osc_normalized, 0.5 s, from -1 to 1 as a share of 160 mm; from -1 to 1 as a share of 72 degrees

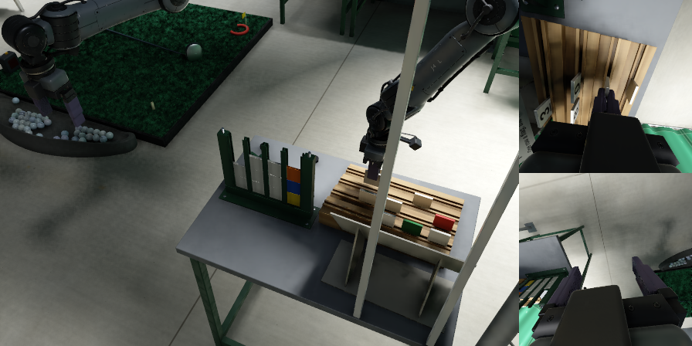R 501 -404 357, 0 0 -100, 0 -100 0, 94. L 154 289 96, 1 0 -100, -100 4 -1, 5. Base. Camera 1054 428 1022, -61 -34 -72, -43 90 -6

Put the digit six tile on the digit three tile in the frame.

[0.000, 0.000, 0.000, 0.000, 0.000, 0.000, -1.00, 0.213, -0.519, 0.481, 0.001, 0.005, 0.007, 1.00, 0.000, 0.000, 0.000]
